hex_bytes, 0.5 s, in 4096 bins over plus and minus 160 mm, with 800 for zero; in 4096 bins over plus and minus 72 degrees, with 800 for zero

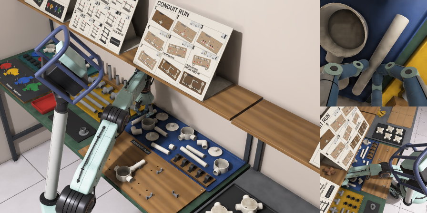R -77 1271 1692, 0 100 0, -65 0 76, 12, tips 0 -18 144, 6 11 142, -5 11 142. Base. Camera 1294, 0 58 81, 100 0 0

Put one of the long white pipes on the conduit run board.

7FF7FF6C97F16BC7FFE5B800800800800800800800800800800800800
